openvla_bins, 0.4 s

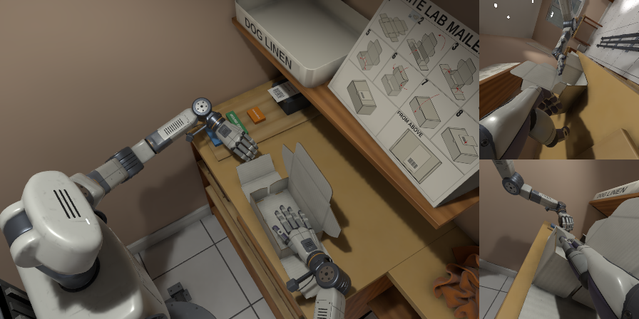R 150 256 1144, -22 22 95, -31 -94 14, 29, tips 54 104 74, 27 143 97, 4 153 102, -17 142 102, -40 123 85. L 25 -15 1302, 65 55 52, -36 -38 85, 37, tips 15 -21 124, 21 -75 125, 4 -73 125, -12 -73 122, -28 -76 110. Base. Camera 1894, -8 -58 -81

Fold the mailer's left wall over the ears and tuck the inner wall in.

128 128 128 128 128 128 79 128 128 128 128 128 128 128 128 128 128 128 128 128 128 128 144 137 90 119 139 136 133 128 131 128 129 124 129 128 125 128 128 125 128 128 125 128 128 128 128
